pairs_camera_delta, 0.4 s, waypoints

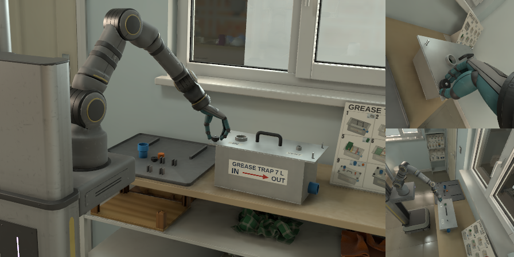R 77 25 1794, -3 96 28, 100 1 4, 26, tips 11 19 105, 18 59 105, 3 58 105. Base. Camera 692, 3 -96 -28

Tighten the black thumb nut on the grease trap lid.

position x=-1 y=+2 z=-1 rotation rx=+0.9 ry=-39.3 rz=-11.0 grip=+3 thumb thumb_x=+0 thumb_y=-1 thumb_z=+0 index index_x=+0 index_y=+1 index_z=+0 middle middle_x=+0 middle_y=+2 middle_z=+0 | base forward=+0 left=+0 turn_left=+0.0
